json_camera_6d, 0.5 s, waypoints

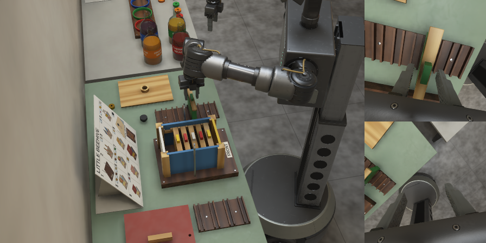R 143 -459 2187, 3 68 73, 34 -70 63, 70. L 43 -116 2156, 3 68 73, 98 -15 10, 40. Base. Camera 2382, -3 -68 -73
{"right": {"position": [0.143, -0.459, 2.187], "rotation": [-0.941, -0.231, 0.249, 0.338, -0.697, 0.633], "gripper": 0.070}, "left": {"position": [0.043, -0.116, 2.156], "rotation": [-0.179, -0.715, 0.675, 0.983, -0.151, 0.101], "gripper": 0.040}, "base": [0.000, 0.000, 0.000]}

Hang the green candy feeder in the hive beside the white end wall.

{"right": {"position": [0.142, -0.459, 2.187], "rotation": [-0.941, -0.231, 0.249, 0.338, -0.697, 0.632], "gripper": 0.070}, "left": {"position": [0.043, -0.116, 2.156], "rotation": [-0.179, -0.718, 0.673, 0.983, -0.152, 0.099], "gripper": 0.000}, "base": [0.000, 0.000, 0.000]}
